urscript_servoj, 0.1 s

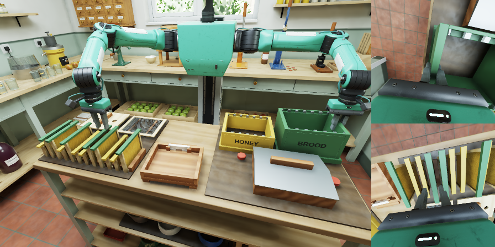R joints 104 33 -122 66 -69 73 26, 739 -317 183, 0 0 -100, 0 -100 0, 30. L joints 108 89 -119 95 -92 79 7, 463 638 136, 0 2 -100, 1 -100 -2, 14. Torso joints 661. Camera 1273 218 587, -81 -25 -52, -28 96 -4
servoj([1.8163, 0.5834, -2.1378, 1.1462, -1.1960, 1.2776, 0.4527]) # right
rq_move(184) # right
servoj([1.8845, 1.5547, -2.0792, 1.6602, -1.6068, 1.3792, 0.1176]) # left
rq_move(223) # left
set_torso([0.661])

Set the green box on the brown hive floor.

servoj([1.8172, 0.5860, -2.1381, 1.1494, -1.1967, 1.2764, 0.4535]) # right
servoj([1.9289, 1.5752, -1.9980, 1.6704, -1.5817, 1.5002, 0.1066]) # left
rq_move(254) # left
